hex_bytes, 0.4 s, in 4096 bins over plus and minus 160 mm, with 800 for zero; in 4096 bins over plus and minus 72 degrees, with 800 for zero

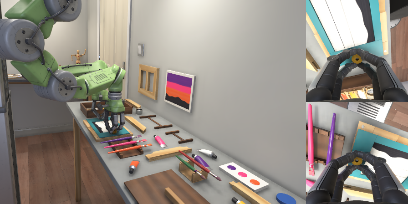R -154 381 939, 0 100 0, -75 0 67, 0, tips 20 -2 145, 18 4 145, -18 3 146, -18 -3 146. L -260 382 1127, 0 100 0, -98 0 -21, 0, tips 19 5 146, 18 -7 146, -18 -4 145, -18 8 146. Base. Camera 419, 2 25 97, 100 -7 0

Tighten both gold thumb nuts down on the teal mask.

7FC7FE80E800804D86FFF8008008008008008008008008008008008008057FE802803803D91FF4800800800800800800800800800800800800800800800
